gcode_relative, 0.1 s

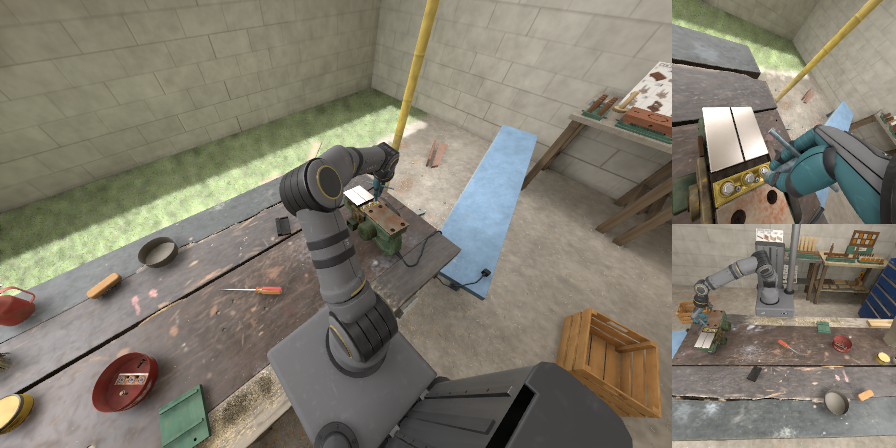R 372 -372 988, -6 19 -98, 42 -89 -20, 2, tips 12 31 104, 20 44 105, 5 47 105. Base. Head -38 52. Camera -1 111 1560, 49 -39 -78, -62 -78 0

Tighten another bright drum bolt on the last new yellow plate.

G91 G1 X-0.3 Y0.8 Z1.0 A1.2 B0.9 C-6.6 S0.0
